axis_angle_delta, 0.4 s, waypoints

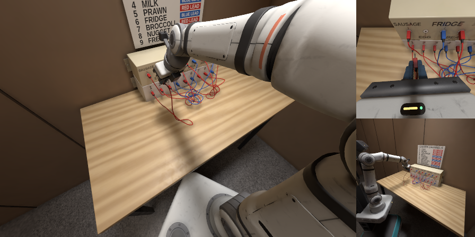R 369 436 188, 23 52 -82, 90 -43 -2, 11. Base. Head 26 52. Camera -9 182 491, 56 27 -78, 43 -90 0

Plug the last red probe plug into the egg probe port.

position: 5.4 4.3 -0.9; rotation: 0.00 -0.09 -1.00 7.0; gripper: 0.0
base: 0.0 0.0 0.0
